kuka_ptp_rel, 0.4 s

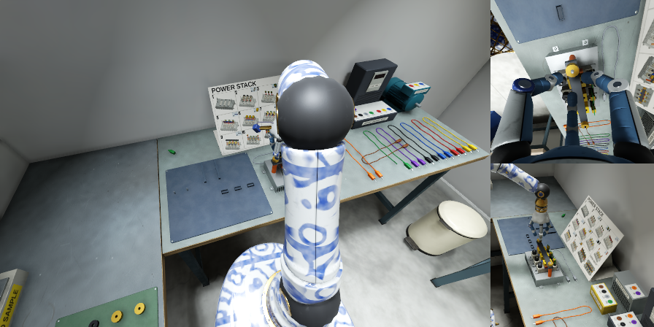R joints -8 21 -25 99 10 62 16, 497 -92 158, -1 0 -100, 81 -59 0, 34, tips 0 -25 146, 22 12 146, -22 13 147. Torso joints 522. Base. Camera 16 135 689, 64 -13 -76, -20 -98 0

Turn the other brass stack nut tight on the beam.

PTP_REL {A1 -0.49, A2 -0.42, A3 0.76, A4 0.54, A5 -0.60, A6 -0.27, A7 -1.72}
GRIP(34.1)
